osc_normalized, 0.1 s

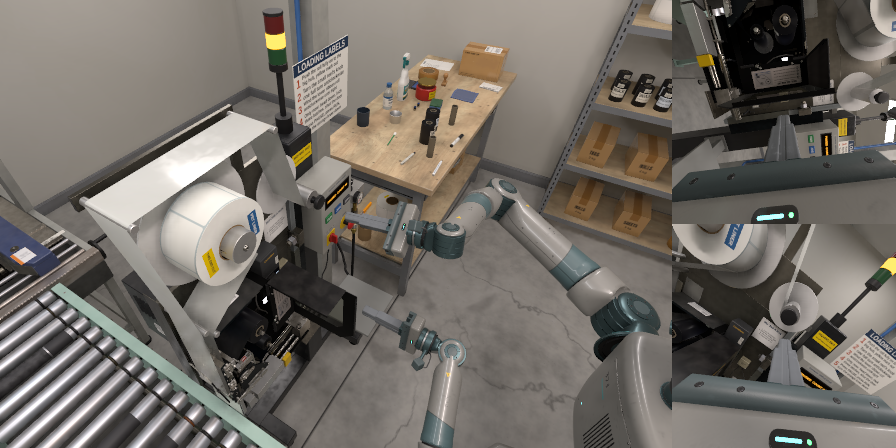R 768 -242 1330, 98 -15 -14, -7 -88 46, 0. L 686 -170 1044, 98 -21 0, 0 0 100, 0. Base. Camera 541 500 2043, 25 -68 -69, -94 -34 0

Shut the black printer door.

[0.000, 0.000, 0.000, 0.000, 0.000, 0.000, 1.00, 0.033, 0.107, 0.001, 0.000, 0.000, 0.000, 1.00, 0.000, 0.000, 0.000]
